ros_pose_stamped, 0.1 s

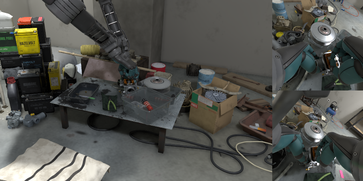R 479 28 95, 1 0 -100, 93 -38 1, 0, tips 18 40 106, 19 54 108, 6 45 62, -10 42 56. L 479 66 60, -28 -70 -66, -89 -8 46, 17, tips 15 -24 125, 15 -67 125, 7 -45 63, -10 -43 56. Base. Camera 459 -1126 639, 4 89 -46, 100 -4 2
right_pose: {position: {x: 0.4787, y: 0.0282, z: 0.0953}, orientation: {x: 0.830, y: 0.558, z: 0.003, w: 0.001}}
right_gripper: {position: 0.0000}
right_thumb: {thumb_x: 0.0175, thumb_y: 0.0400, thumb_z: 0.1061}
right_index: {index_x: 0.0187, index_y: 0.0542, index_z: 0.1083}
right_middle: {middle_x: 0.0061, middle_y: 0.0452, middle_z: 0.0624}
right_ring: {ring_x: -0.0098, ring_y: 0.0423, ring_z: 0.0561}
left_pose: {position: {x: 0.4785, y: 0.0661, z: 0.0598}, orientation: {x: 0.726, y: -0.552, z: 0.109, w: 0.396}}
left_gripper: {position: 0.0175}
left_thumb: {thumb_x: 0.0148, thumb_y: -0.0235, thumb_z: 0.1246}
left_index: {index_x: 0.0149, index_y: -0.0668, index_z: 0.1252}
left_middle: {middle_x: 0.0068, middle_y: -0.0452, middle_z: 0.0631}
left_ring: {ring_x: -0.0099, ring_y: -0.0427, ring_z: 0.0561}
base: {forward: 0.0000, left: 0.0000, turn_left: 0.000}

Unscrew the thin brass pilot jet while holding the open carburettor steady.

right_pose: {position: {x: 0.4730, y: 0.0278, z: 0.0883}, orientation: {x: 0.771, y: 0.637, z: 0.001, w: 0.000}}
right_gripper: {position: 0.0003}
right_thumb: {thumb_x: 0.0200, thumb_y: 0.0569, thumb_z: 0.0941}
right_index: {index_x: 0.0232, index_y: 0.0362, index_z: 0.0953}
right_middle: {middle_x: 0.0061, middle_y: 0.0448, middle_z: 0.0632}
left_pose: {position: {x: 0.4770, y: 0.0662, z: 0.0589}, orientation: {x: 0.726, y: -0.551, z: 0.109, w: 0.396}}
left_gripper: {position: 0.0027}
left_thumb: {thumb_x: 0.0155, thumb_y: -0.0325, thumb_z: 0.1231}
left_index: {index_x: 0.0158, index_y: -0.0594, index_z: 0.1235}
left_middle: {middle_x: 0.0068, middle_y: -0.0447, middle_z: 0.0634}
left_ring: {ring_x: -0.0099, ring_y: -0.0428, ring_z: 0.0564}
